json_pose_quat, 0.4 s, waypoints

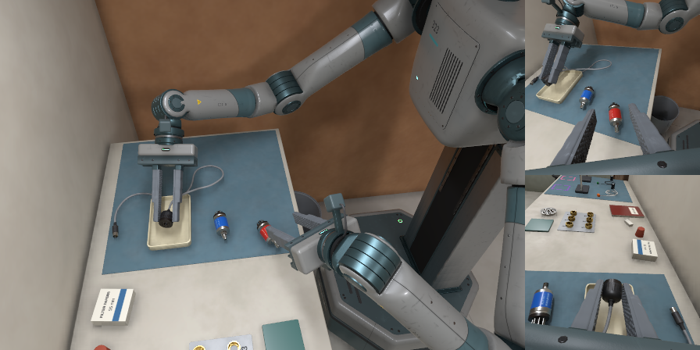R 753 125 68, 11 79 -60, 99 -14 0, 31. L 496 224 123, 34 -73 -59, -91 -42 0, 56. Camera 600 696 792, -8 -68 -73, -99 13 -1
{"right": {"position": [0.753, 0.125, 0.068], "rotation": [0.295, -0.677, -0.584, -0.337], "gripper": 0.031}, "left": {"position": [0.496, 0.224, 0.123], "rotation": [0.244, 0.751, -0.479, 0.383], "gripper": 0.056}}

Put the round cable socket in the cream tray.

{"right": {"position": [0.754, 0.125, 0.053], "rotation": [0.292, -0.678, -0.583, -0.338], "gripper": 0.021}, "left": {"rotation": [0.245, 0.751, -0.479, 0.383]}}
